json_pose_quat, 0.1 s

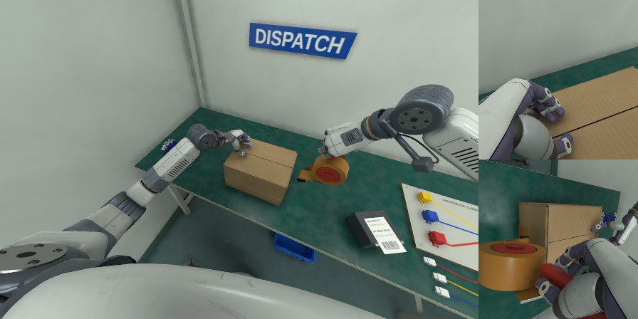R 526 -217 300, 64 -18 -74, -27 85 -44, 7, tips 37 41 118, 23 72 125, 5 54 117, -13 30 94, -17 25 80. L 588 73 171, 5 -50 -87, -95 24 -19, 25, tips 17 -31 123, 21 -72 125, 4 -70 125, -13 -97 122, -27 -88 110. Base. Camera 125 14 665, 63 12 -77, 19 -98 0
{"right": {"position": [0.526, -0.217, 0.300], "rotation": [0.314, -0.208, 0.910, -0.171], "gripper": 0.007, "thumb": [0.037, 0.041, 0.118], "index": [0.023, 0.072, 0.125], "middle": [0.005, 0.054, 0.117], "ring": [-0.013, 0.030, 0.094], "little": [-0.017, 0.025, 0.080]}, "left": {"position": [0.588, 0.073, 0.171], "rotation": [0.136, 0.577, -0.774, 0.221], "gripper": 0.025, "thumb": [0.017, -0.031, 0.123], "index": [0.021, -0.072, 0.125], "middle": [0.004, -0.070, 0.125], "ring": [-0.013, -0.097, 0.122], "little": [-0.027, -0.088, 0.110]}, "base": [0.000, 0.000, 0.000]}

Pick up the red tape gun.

{"right": {"rotation": [0.315, -0.208, 0.910, -0.171], "gripper": 0.000, "thumb": [0.025, 0.068, 0.103], "index": [0.023, 0.055, 0.120], "middle": [0.005, 0.048, 0.114], "ring": [-0.013, 0.029, 0.093], "little": [-0.014, 0.023, 0.075]}, "left": {"position": [0.587, 0.074, 0.164], "rotation": [0.137, 0.577, -0.775, 0.218], "gripper": 0.034, "thumb": [0.015, -0.023, 0.124], "index": [0.021, -0.071, 0.125], "middle": [0.004, -0.072, 0.125], "little": [-0.027, -0.090, 0.108]}}
